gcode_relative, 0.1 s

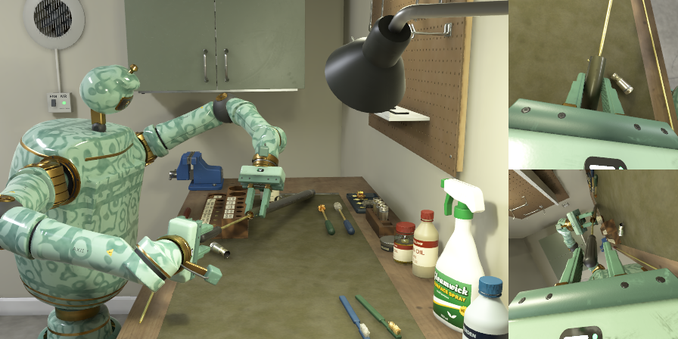R 525 -325 1042, 9 99 -11, -14 -10 -99, 34. L 551 -22 1013, -3 -63 -78, -100 7 -1, 28. Base. Camera 892 -1304 1397, -25 95 -20, 97 26 -1

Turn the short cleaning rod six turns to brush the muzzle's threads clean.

T1 G91 G1 X0.1 Y-0.6 Z0.1 A-1.1 B-10.8 C1.5 S34.4
T2 G91 G1 X0.0 Y0.0 Z0.0 A0.0 B0.0 C0.0 S0.0
